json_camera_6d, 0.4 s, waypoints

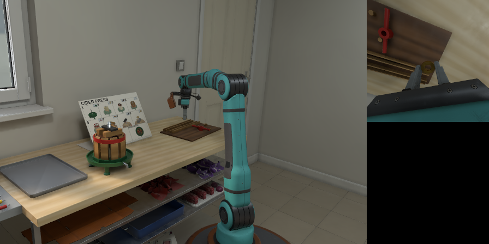R 9 -32 2039, -4 96 28, -6 28 -96, 33. Base. Camera 671, 4 -96 -28
{"arm": {"position": [0.009, -0.032, 2.039], "rotation": [0.997, 0.052, -0.052, -0.065, 0.279, -0.958], "gripper": 0.033}, "base": [0.000, 0.000, 0.000]}

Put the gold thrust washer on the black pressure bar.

{"arm": {"position": [-0.081, -0.038, 1.906], "rotation": [0.971, 0.108, -0.213, -0.235, 0.262, -0.936], "gripper": 0.028}, "base": [0.000, 0.000, 0.000]}
